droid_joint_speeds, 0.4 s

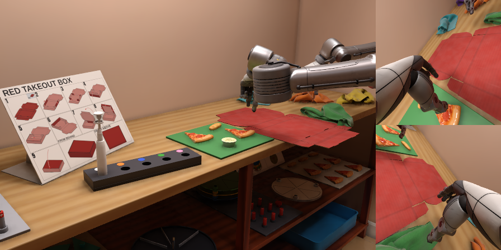R joints 70 66 -72 112 65 -50 37, 682 -204 996, 0 0 -100, 84 54 0, 97, tips 10 -5 134, 25 109 136, 6 107 136, -11 106 131. L joints 61 60 -59 112 63 -61 34, 680 187 994, -1 1 -100, -84 54 2, 46, tips 12 -8 133, 16 -93 134, 7 -47 80, -11 -43 72. Torso joints 726. Base. Camera -225 1346 1360, 71 -64 -30, -67 -74 0

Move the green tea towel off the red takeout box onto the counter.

[-0.09, 0.27, 0.03, 0.32, 0.29, 0.17, -0.49, 0.12, 0.000, 0.003, 0.001, 0.000, -0.007, 0.002, 0.000, -0.004, 0.000, 0.000, 0.000, 0.000, 0.05, -0.02, -0.08, 0.16, 0.34, -0.04, -0.54, 0.56, 0.000, 0.000, 0.000, 0.000, 0.000, 0.000, 0.000, 0.000, 0.000, 0.000, 0.000, 0.000, 0.000, 0.000, 0.000, 0.000]
